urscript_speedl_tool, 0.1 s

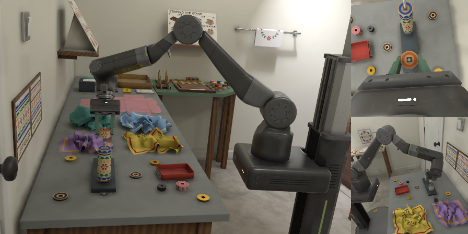R -228 448 1255, 10 84 -53, -98 0 -18, 43. Base. Camera 592, 2 28 96, 100 -8 0

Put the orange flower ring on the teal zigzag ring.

speedl(in_tool([-0.076, 0.001, 0.115, 0.00, 0.00, 0.00]), a=5)
rq_move(179)
set_base([0.000, 0.000, 0.00])
